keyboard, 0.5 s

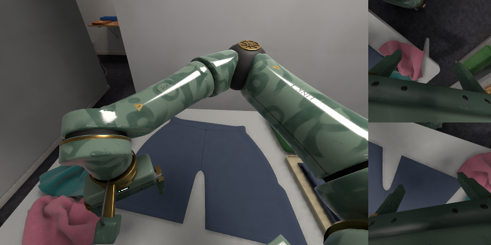R -111 352 126, 0 100 0, -91 0 -42, 110. L -390 305 -46, 0 100 0, -91 0 -42, 110. Base. Head -25 42. Camera 526, 0 67 74, 100 0 0

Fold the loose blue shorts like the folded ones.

B 9 4 2.2
